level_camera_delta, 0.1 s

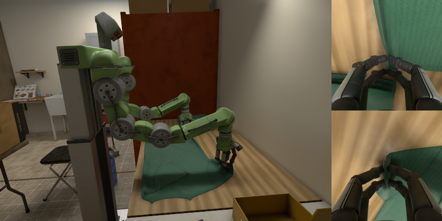R 283 489 774, 8 100 4, -85 9 -52, 1, tips 18 -10 145, 18 7 144, -18 8 144, -18 -8 144. L 146 493 1255, 9 100 0, -99 9 -6, 0, tips 18 9 144, 18 -6 143, -18 -7 143, -18 7 143. Base. Camera 533, -1 25 97, 100 5 0

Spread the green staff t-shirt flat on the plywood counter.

R491487499503504496499t500520490i500473484m500473484r500529483 L497497500501500497500t500481490i500525485m500527484r500473484 B500500500
